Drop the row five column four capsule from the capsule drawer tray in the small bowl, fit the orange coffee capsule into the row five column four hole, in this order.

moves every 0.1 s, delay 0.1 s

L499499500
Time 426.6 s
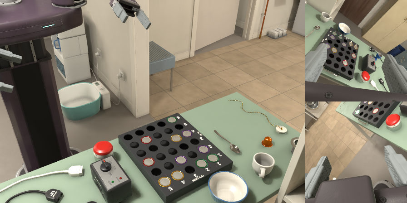C534 R400609447587544521499544410094e349515429 L488590503546530416428457445094e456505551

R500499500 B501502500
B505509502
L501500501 B511518504
R503500501 B517526505
B522534506
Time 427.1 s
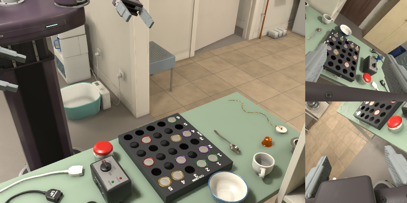C534 R405609447587544521500544410094e354515429 L493589504547530417429457445094e460504551

B526541508
B529548510
B532553510
B534557511
B536558511
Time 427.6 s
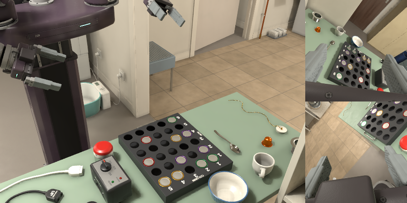C534 R437609450586544524502544410094e384515430 L523590510549530418431457442094e486504555

B537560512
B536559511
B535557511
B533553510
B530548510
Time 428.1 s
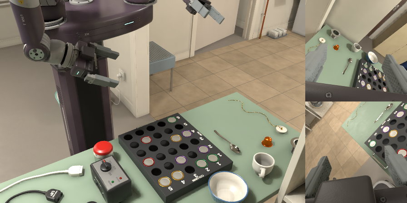C534 R477609455585545528506544410094e424515433 L561590518552530420433456440094e520504562

B526542509
B522536507
B517528505
B512520504
B507511502
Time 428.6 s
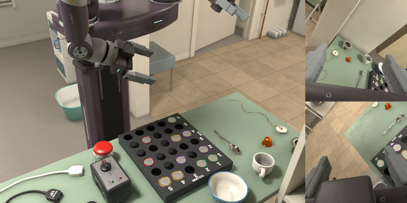C534 R502609459584545530508544411094e451515436 L583590525554530422435456438094e544504568

hold
hold
hold
hold
hold
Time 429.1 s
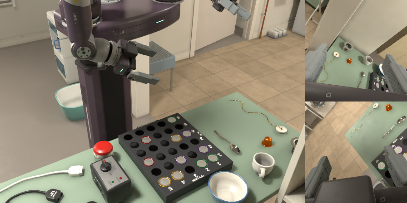C534 R503609459584544530509544411094e455515436 L584590525555530422435457438094e547504569

R500505497498500508460
R497510493495501515460
R495513491494501518460
R494516490494501518480
R494519487494501519500
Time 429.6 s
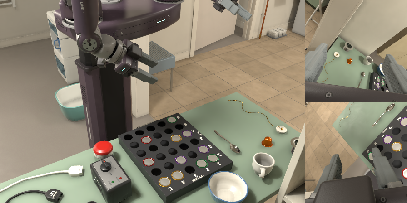C534 R503613457576560526501540408054e458509440 L585590525555530422435456438094e547504569

R494521486494501519500
R494523485494501519500
R494525485494501519500
R493527485494501519500
R493528485494501519500
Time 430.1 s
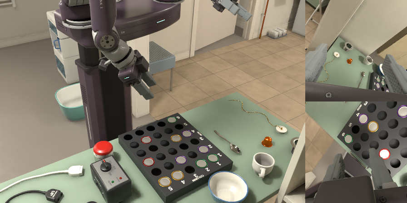C534 R499626448548586517487526404044e466507444 L585590525555530422435457438094e547504569

R493531486494501519500
R493532486494501519500
R493534488494501519500
R493535489494501518500
R493535492494501517500
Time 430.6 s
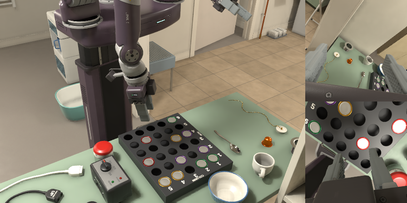C534 R496644441517598506480510403044e479517443 L585590525555530422435457438094e547504569

R494534494494501515500
R496530496496500509500
R498523498
R499512500
hold
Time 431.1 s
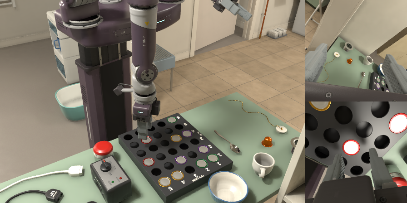C534 R494659439500600500478500402044e488532444 L585590525555530422435456438094e547504569

hold
hold
hold
R499500500
R500504502
R502512506501501500500
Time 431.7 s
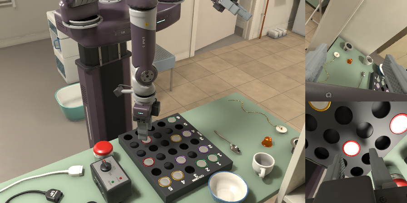C534 R494660439500600500478500402044e488533445 L585590525555530422435456438094e547504569

R503517507
R501517505
R500513502
R499509501
R499506500
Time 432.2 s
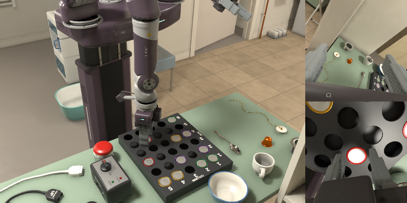C534 R495667441499600501478501403044e489541446 L585590525555530422435456438094e547504569

hold
hold
hold
hold
R499502500500500500495
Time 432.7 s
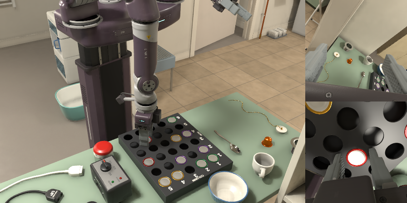C534 R495668441500600500478500403044e489542446 L585590525555530422435456438094e547505569

hold
R499502500500500500495
hold
R500502500500500500495
hold
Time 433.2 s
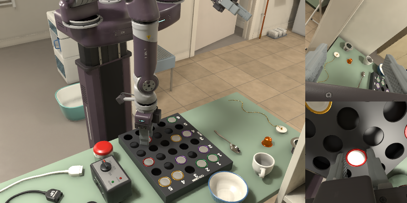C534 R495668441500600500478500403036e489542446 L585590525555530422435456438094e547505569

hold
hold
R499494500
R500485499
R502476497499500498500
R506471494498500497500
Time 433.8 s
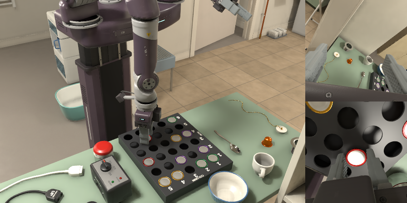C534 R495666441500600500478500403036e489539446 L585590525555530422435456438094e547505569

R517472485495500495500
R528476474493500492500
R536481467492500491500
R540485463492500491500
R542488462492500492500
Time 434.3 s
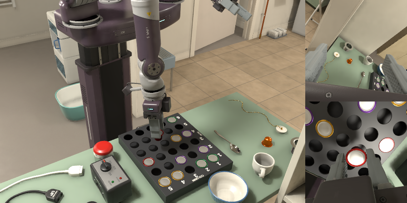C534 R507653431511599491477494403036e487529448 L585590525555530422435456438094e547504569

R543491461493500492500
R543493461493500492500
R542495461493500492500
R542497460492500492500
R542499461492500492500
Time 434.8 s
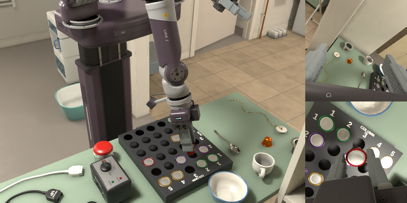C534 R530649411524595479476485404036e494532443 L585590525555530422435456438094e547504569

R540502464492500491500
R535506467492500491500
R527510474492500492500
R519512482494500494500
R510508491496501496500
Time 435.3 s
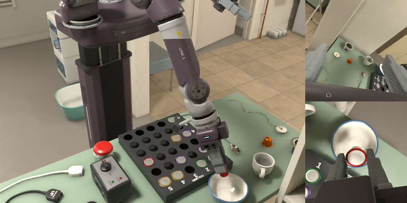C534 R550652394537587467473476407036e497546440 L585590525555530422435456438094e547504569

hold
R499499500
hold
hold
hold
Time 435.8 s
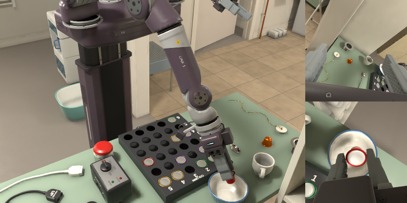C534 R552654392540584464471474408036e496552442 L585590525555530422435456438094e547504569

R498499500
hold
R498499501
hold
hold
R503507498
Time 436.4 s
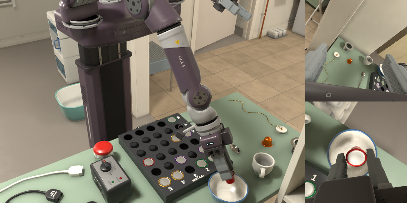C534 R552654392540584464471474408036e496552442 L585590525555530422435456438094e547504569

R506515495
R506519495
R504519496
R502516498
R500513500500500499514
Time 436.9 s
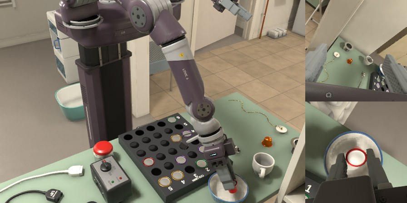C534 R555663390539585464472474408036e499560440 L585590525555530422435456438094e547504569

R499509501500500499508
R499506501
hold
R499500500
hold
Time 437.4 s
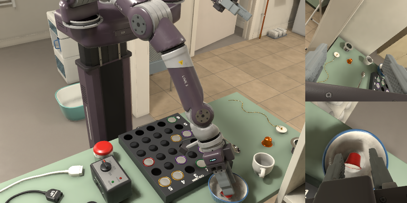C534 R555667390540584464471475408044e499565440 L585590525555530422435456438094e547504569

hold
hold
hold
R499488502501497496500 L498504493504506504460
R500476505503494492500 L497510485507512508460
R499467511505492489500 L497513481509515509460
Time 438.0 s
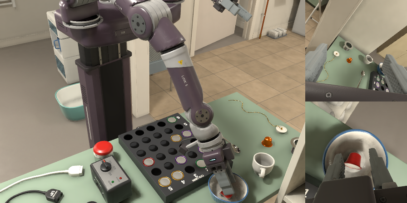C534 R555665390542584466472476407044e498563439 L585591524552533421434456439082e547504568

R496465518506492486500 L497514480510515509486
R494465525506491485500 L498515477511514508500
R492468531506490485500 L498516475511514507500
R489472536507490485500 L499518473512514506500
R488475540507490484500 L500521471513514505500
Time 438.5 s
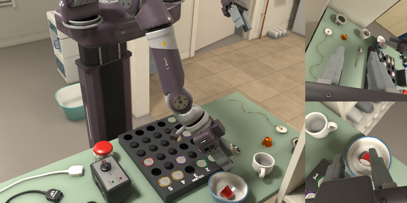C534 R553648400565574481482490402044e491546437 L585599511523553418426455450040e554502557

R486479543507490484500 L502524467514514503500
R485481546507489484500 L503527463515513502500
R484483548507489484500 L504529461515510501500
R483485550507490484500 L505530459515508499500
R482488551507490484500 L506531459514506496500
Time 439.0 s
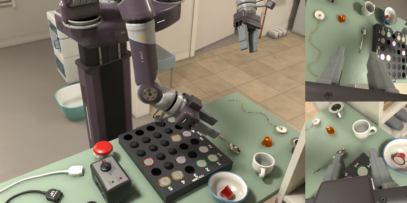C534 R546637423584554501499505400044e484540437 L586613492500573432418461458040e562506539

R482490551507489483500 L507532459513504495500
R482492549506489483500 L508533459511501493500
R483494547506490484500 L509534460510498492500
R484496544507490484500 L509535461508496491500
R484497542507490484500 L510536462506494490500
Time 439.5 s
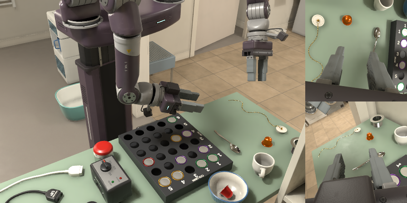C534 R537633448593529521518513403044e480548437 L591631469503587450413478456040e564519517

R485498536506490484500 L511538465504492488500
R487499532506490484500 L510539469503490487500
R489501526505492487500 L508536475501490489500
R491503520504494490500 L506533482500492491500
R495503511 L505527489499495494500
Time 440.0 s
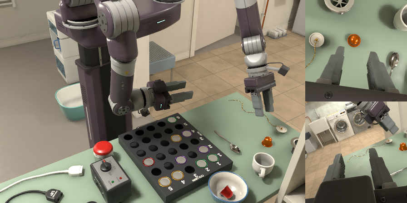C534 R530632465592501538538517409044e479564437 L596652451525588459418497443040e557543504

R498501504 L503521494
L502512497499500499500
hold
hold
hold
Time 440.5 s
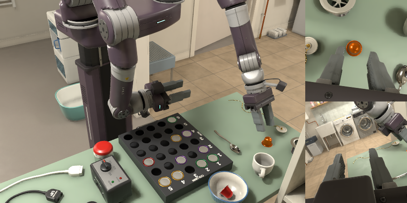C534 R529633468591496541541517410044e479568438 L597661447531586460420500440040e553556504

hold
R500499501
R501499501 L499499502
hold
hold
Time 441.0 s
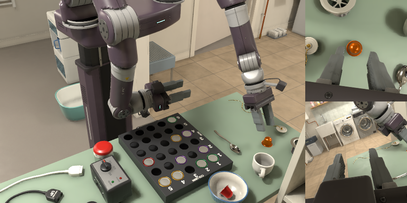C534 R529633468591496541541517410044e479568438 L597661447531586460420500440040e553556505

hold
L503507496
L507515491
L507520492499500500500
L504519495499500500496
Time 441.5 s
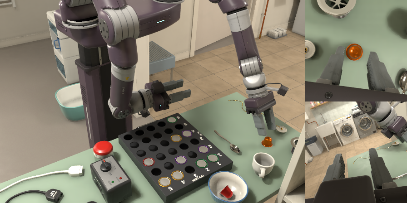C534 R529633468591496541541517410044e479568438 L599665446531586460420500440040e555560503

L502516497
L501511498500500500497
L500506500
hold
hold
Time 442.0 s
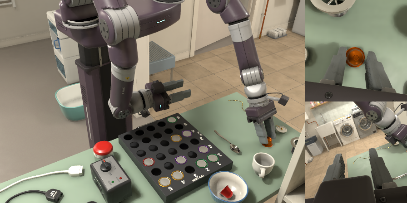C534 R529633468591496541541517410044e479568438 L601672444530586459420500440034e557567500

L499498501499500499496
hold
L499499501500500500496
hold
L500500500500500500496
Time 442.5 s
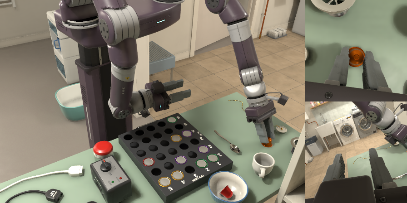C534 R529633468591496541541517410044e479568438 L600672444531586459420500440026e556568501

hold
L499499501500500500496
hold
hold
L498489501
L497477502499500502506
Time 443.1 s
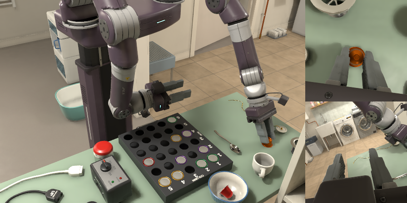C534 R529633468591496541541517410044e479568438 L600672444531586459420500440025e556568501

L495468501497500507500
L492465502495499513500
L488465504493499517500
L484467507492500519500
L481470509492500519500
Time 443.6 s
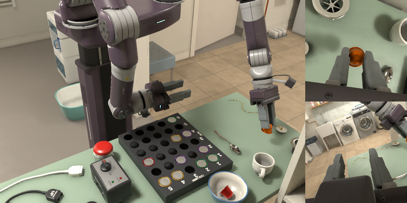C534 R529633468591496541541517410044e479568438 L597656444516586452423480440025e564548498

L478472510492500519500
L476474511492500519500
L475476512492501520500
L473479512492501520500
L472481513492500519500
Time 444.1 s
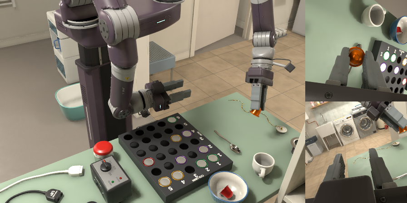C534 R529633468591496541541517410044e479568438 L585643450487579440435448445025e571535504

L470483515492500519500
L469485516492500519500
L468487516491500519500
L467489517491500519500
L467490518492500519500
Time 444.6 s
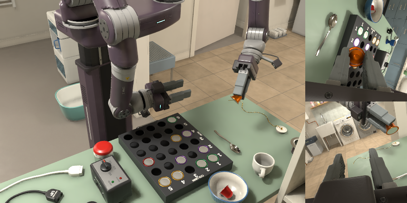C534 R529633468591496541541517410044e479568438 L570635457465561429457422454025e574533510

L466492519492500519500
L465494519491500519500
L465495520491500519500
L466496520492500519500
L467497519492500518500
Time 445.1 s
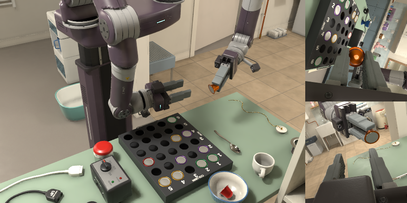C534 R529633468591496541541517410044e479568438 L553632467449535422486407467025e579542515

L471498517493500515500
L478499513495500512500
L486500508497500507500
hold
hold
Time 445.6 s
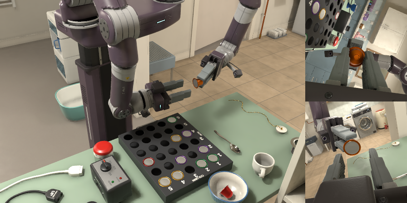C534 R529633468591496541541517410044e479568438 L541632474443517419506403476025e581554518

hold
R506498507500499499500
R513497513500498499500
R516497514500498500500
R515497511500498500500
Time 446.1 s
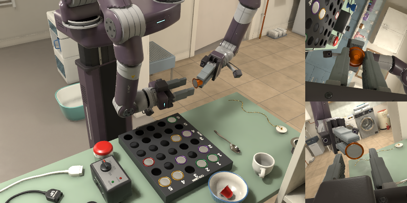C534 R533632471590495542543516411044e482568440 L541632473443517419506403476025e581554518

R511498508
R508498506
hold
hold
hold
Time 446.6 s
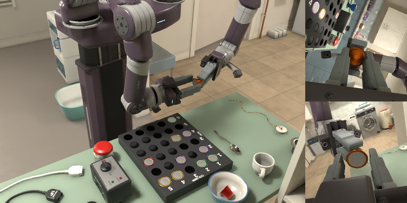C534 R538632474590495544544517412044e488567445 L541632474443517419506403476025e581554518

R499499501500500500496
hold
R499500500500500500496
R499500500
R499499501500500500496
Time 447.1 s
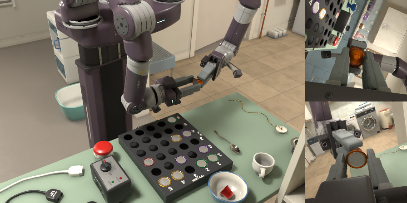C534 R538632474590495544544517412036e488567445 L541632474443517419506403475025e581554518

hold
hold
hold
L499499500500500500519
hold
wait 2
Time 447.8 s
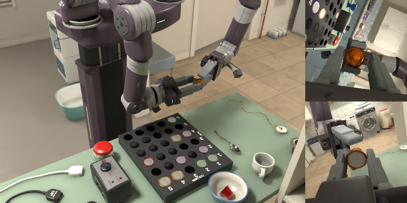C534 R538632475590495544544517412036e488567445 L542632474443517420506403475044e581554518

R494500497
R486500493
R480501489498500504500 L503499504
R480502488495500511500 L510498509
R482503489493499516500 L515499512502498497500
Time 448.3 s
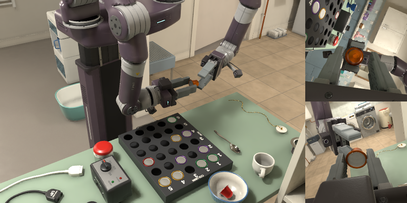C534 R533632472590498543543517411036e484566441 L542632474443517420506403475044e582554519

R483504489492499518500 L514501512507495493500
R482504488491500518500 L512502510511492490500
R481504486491500518500 L511503509513491489500
R481504485492499518500 L510504508513491489500
R481504485492499518500 L511503508513491489500
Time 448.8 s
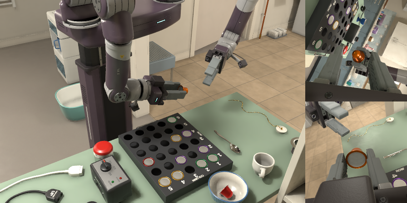C534 R524635465586531541538516409036e476548436 L550633480455534418498407463044e583545526

R481505485491500518500 L511503509513491489500
R481505485491500518500e492470509 L511504509513491488500
R481506485491500519500 L511504509513490488500
R481506484491500519500 L511504510513490489500
R481507484492500519500 L511504510513491489500
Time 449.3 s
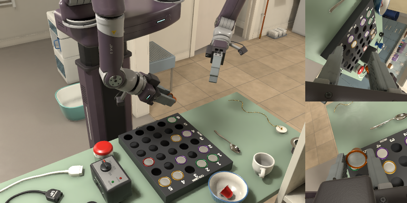C534 R515637458573559535535513407036e471533438 L556635484476558422489419443044e578533526

R482508485492500519500 L511504509514491488500
R483509486491500518500 L511504509514490488500
R483509486491500518500 L511503510513490488500
R483510487491500518500 L511503511513491489500
R485511488491500518500e507496506 L511504510513491489500e481492479
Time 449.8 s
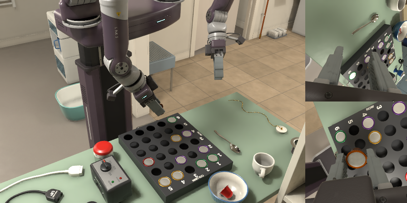C534 R505642449547585523531509405036e473524442 L563638489506579438487439422044e569524521

R486512488491500519500 L509503508510492491500
R488514489491501519500 L504501504505496494500
R489515492491501518500
R490516493491500518500
R491518495492500516500
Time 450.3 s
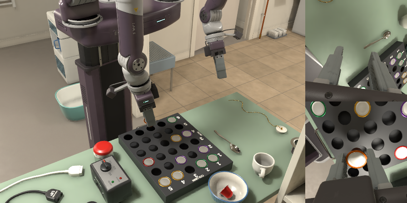C534 R498650443517598509528504404036e481524445 L566639492522584451488452413044e563522514

R495519496494500510500
R497515498497500505500
hold
hold
hold
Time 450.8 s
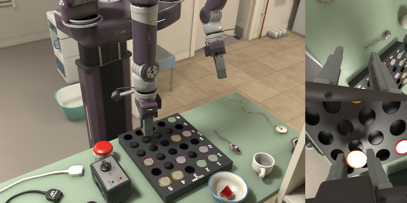C534 R495658441500600501528500404036e488531446 L566639492522584451488452413044e563522514

hold
R500510501
R499520502499500500500
R499521502
R500517501
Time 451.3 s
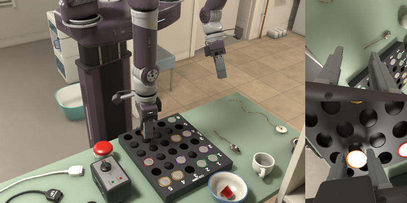C534 R495662441500600500528500404036e489536447 L566639492522584451488452413044e563522514

R499513501500500500500
R499509501
R499504500
hold
hold
